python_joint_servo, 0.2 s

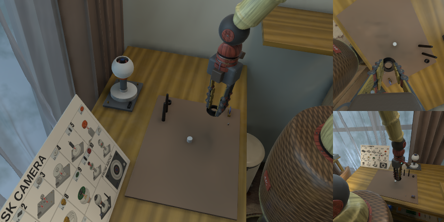R joints 31 -6 47 111 0 27 -84, 365 -203 161, 1 0 -100, 79 -61 1, 32. Torso joints 272. Camera 541 537 829, -2 -72 -69, -100 -4 6
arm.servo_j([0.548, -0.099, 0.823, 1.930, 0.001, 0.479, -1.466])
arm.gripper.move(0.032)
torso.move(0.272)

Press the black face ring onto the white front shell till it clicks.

arm.servo_j([0.546, -0.046, 0.759, 1.832, 0.003, 0.589, -1.462])
arm.gripper.move(0.020)
